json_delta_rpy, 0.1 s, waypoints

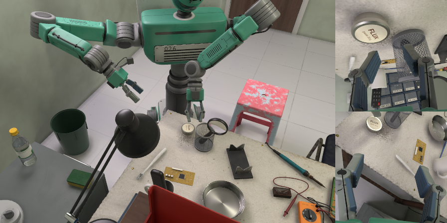R 423 -242 948, 34 69 -64, 94 -20 29, 76. L 451 -7 811, 63 -6 -78, 13 99 2, 36. Camera 1299 -233 1710, -71 9 -70, 11 99 1

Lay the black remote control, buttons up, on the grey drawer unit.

{"right": {"position": {"x": 43.0, "y": 12.7, "z": 0.3}, "rotation": {"roll": 0.0, "pitch": 4.1, "yaw": -17.9}}, "left": {"position": {"x": 3.5, "y": 57.0, "z": 10.7}, "rotation": {"roll": -0.9, "pitch": -0.4, "yaw": 1.1}}}
